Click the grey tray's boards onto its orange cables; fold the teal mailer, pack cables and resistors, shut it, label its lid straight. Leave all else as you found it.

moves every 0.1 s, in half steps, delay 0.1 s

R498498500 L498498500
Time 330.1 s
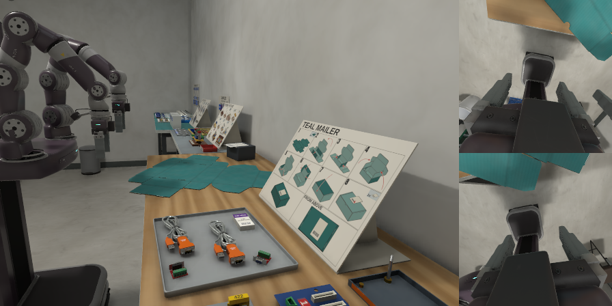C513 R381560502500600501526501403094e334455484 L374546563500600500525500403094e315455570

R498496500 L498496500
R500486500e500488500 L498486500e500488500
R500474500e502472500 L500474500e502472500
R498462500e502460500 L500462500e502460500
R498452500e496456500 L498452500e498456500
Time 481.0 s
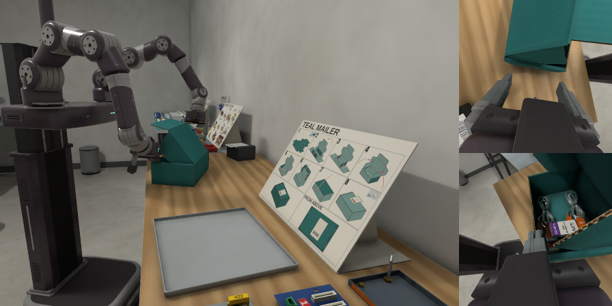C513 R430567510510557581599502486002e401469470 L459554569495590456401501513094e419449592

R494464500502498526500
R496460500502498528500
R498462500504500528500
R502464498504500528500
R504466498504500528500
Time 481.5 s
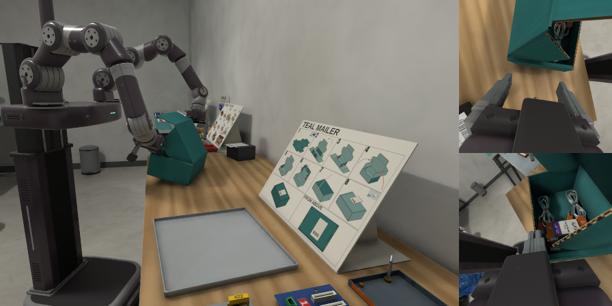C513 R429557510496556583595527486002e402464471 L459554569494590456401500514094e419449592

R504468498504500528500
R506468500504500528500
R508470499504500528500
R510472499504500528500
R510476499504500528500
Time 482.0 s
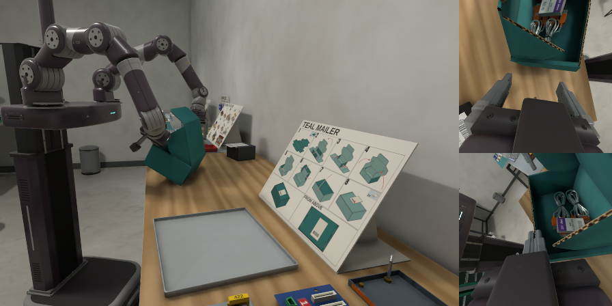C513 R432549510482549585585551488002e404463471 L459554569494590457401500513094e419449592

R512478499504500528500
R512482499502502526500
R510484499503502520500
R504490498501500512500
R500494500500500506500
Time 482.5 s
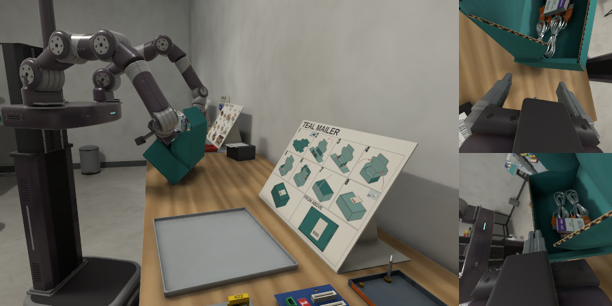C513 R435544509472541587571570490002e408468471 L459554569494590457401500513094e419449592

hold
hold
hold
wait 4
R492504501499498492500
R486510503497498482500
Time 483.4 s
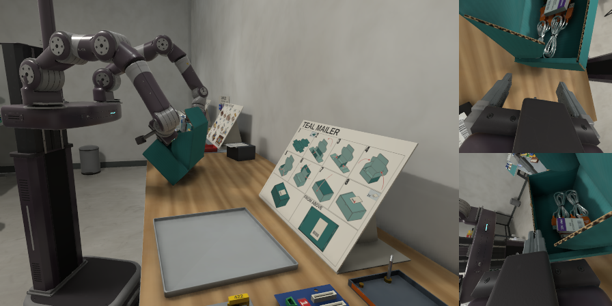C513 R435544509471541587570571490002e408469471 L459554569494590457401500514094e419449592

R484516503496500476500
R484518501496500474500
R484520501496498472500
R486524501496498472500
R486526501496500472500
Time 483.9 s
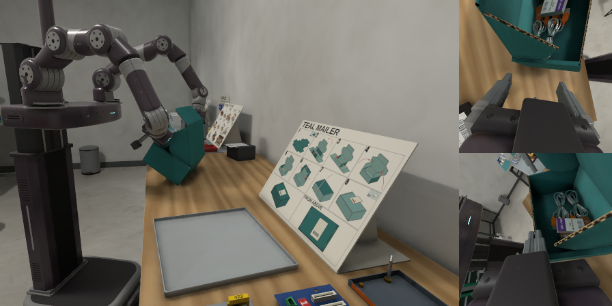C513 R432549510481548585584554488002e405464471 L459554569494590456401500514094e419449592

R488528501496500472500
R490528501496498472500
R492530501496498474500
R494532502496500472500
R494532502496500472500
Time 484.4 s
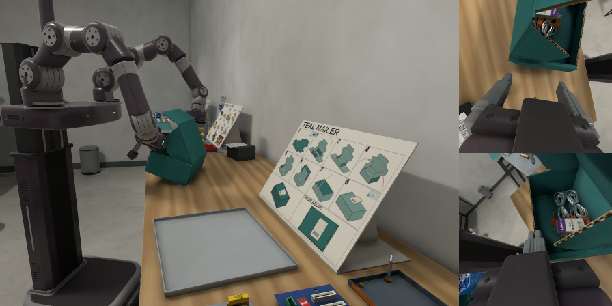C513 R429557510494555583595529487002e402463471 L459554569494590456401500514094e419449592

R496528502498500476500
R498524500497500482500
R500522500499500484500
R500520500499500486500
R498516500499500488500
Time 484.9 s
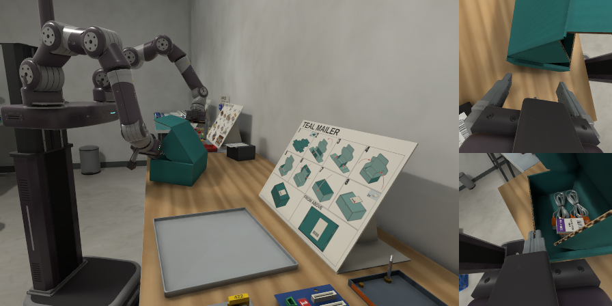C513 R429565510507557582599507487002e401467470 L459554569494590456401500514094e419449592

R498512500499500490524
R498506500
hold
hold
hold
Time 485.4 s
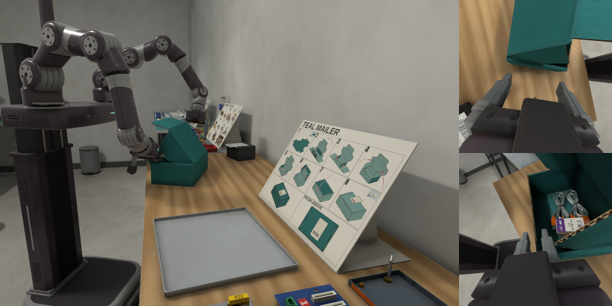C513 R429568510511558581599500487026e401469470 L459554569494590457401500514094e419449592

hold
R498496500
R497488492
R495478480500500498503
R494468468
R493458459500500500505
R494446449
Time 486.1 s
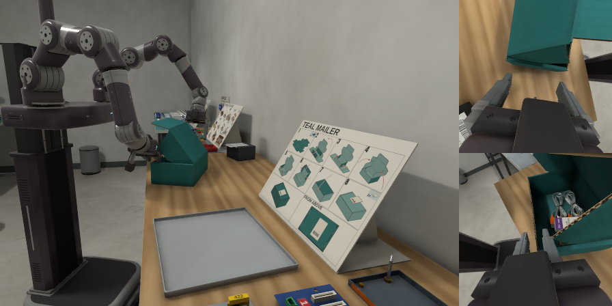C513 R429564506511558581599500486029e399466467 L459554569494590456401500514094e419449592

R494436443498500500517
R501424456489502489500
R512416473477504480516
R517410487470506476500
R521406493468506474517 L498498502500500500500
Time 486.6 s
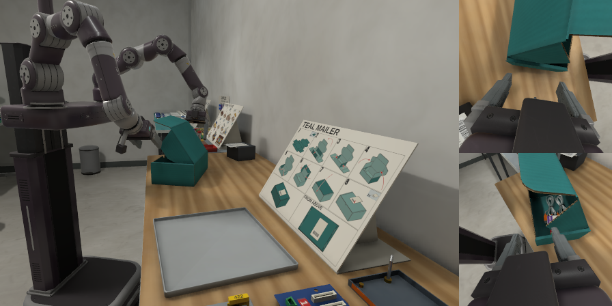C513 R429546494518563576598491484067e389449465 L459554569494590457401500514094e419449592

R520404495470506474500
R521408493472506474510
R519422493476506478500
R512440495481504485500
R506464498489502491500
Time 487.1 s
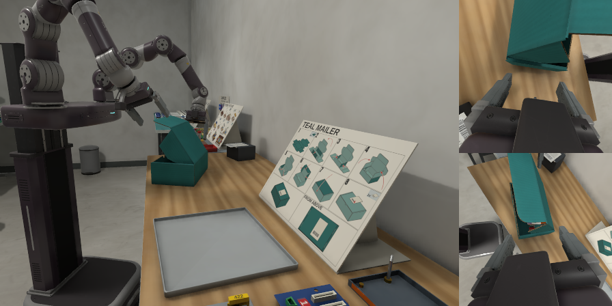C513 R435523492538575554592465484094e371427478 L459554569494590457401500514094e419449592

R502488500
hold
hold
hold
R496498500
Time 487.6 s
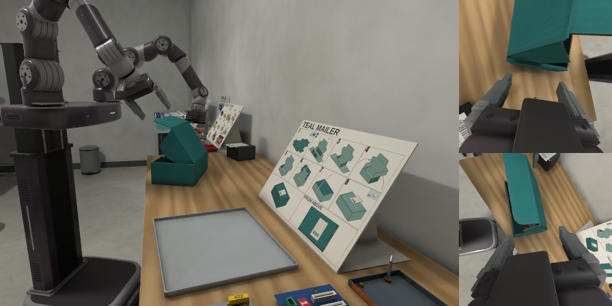C513 R436518492541576550591461485094e367424481 L459554569494590457401500514094e419449592

hold
R496498498
hold
hold
hold
R510486527494500496500 L493512483
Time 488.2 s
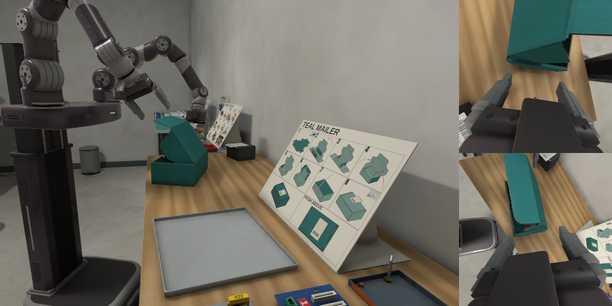C513 R436518492541576550591461485094e367424481 L459554569494590457401500514094e419449592

R524476554491502491500 L490526469
R533478577489502489500 L487534463500498500500
R532486590489502489500 L488536465
R531492600489500489500 L492532473
R527498598491500491500 L495524484
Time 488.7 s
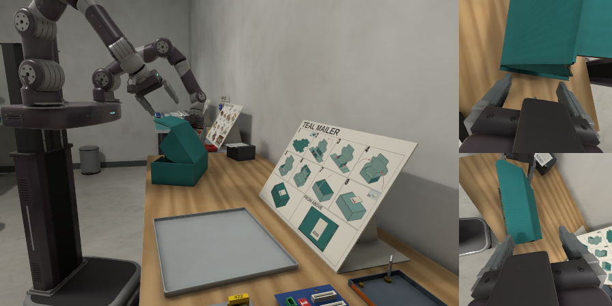C513 R442515507547577544588454487094e366422489 L457561562494590457401500513094e421453588

R522500586495502492500 L497518492
R515504567496502494500 L496514496
R495520540 L496510498
R477542514 L496512496
R474550502 L494512496
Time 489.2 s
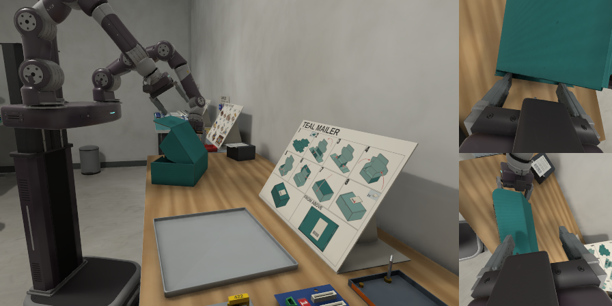C513 R446517527551577539585449489094e368424497 L457565560495590456401501513094e423456586

R478550500 L494512496
R484550501
R488552501e512530503
R492552499e518532503 Le506510496
R498552500
